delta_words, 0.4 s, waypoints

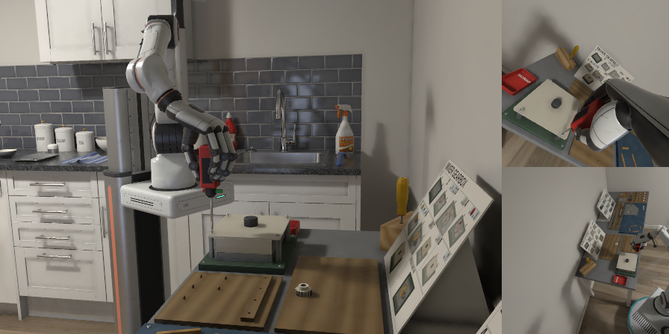R -109 235 1267, 4 100 -4, 98 -5 -21, 35, tips 22 39 176, 30 96 178, 5 95 178, -17 88 173, -39 91 155. Base. Camera 471, 0 17 99, 100 2 0

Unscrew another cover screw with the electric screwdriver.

R right 6 up 15 near 1 tipaway 0 close 15t504536487i499476493m501486495r500501500 B500500500
